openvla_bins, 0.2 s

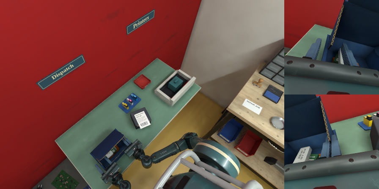R -119 284 1043, -71 -53 47, 70 -59 39, 2. L -247 404 973, -75 -50 44, 65 -66 36, 53. Base. Camera 1141, 0 -52 -85

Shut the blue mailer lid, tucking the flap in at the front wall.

128 128 128 128 128 128 9 143 138 118 129 129 127 123 128 128 128
